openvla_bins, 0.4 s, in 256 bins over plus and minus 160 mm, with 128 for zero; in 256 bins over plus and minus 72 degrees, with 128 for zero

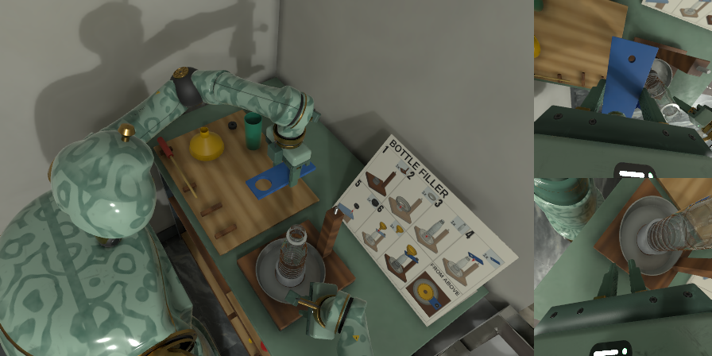R 91 305 933, -28 22 93, 11 -96 26, 20. L 44 -14 947, -3 60 80, 54 68 -49, 57. Base. Camera 1845, 2 -59 -80

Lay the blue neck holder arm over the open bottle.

128 128 128 128 128 128 46 147 151 114 128 128 128 110 128 128 128
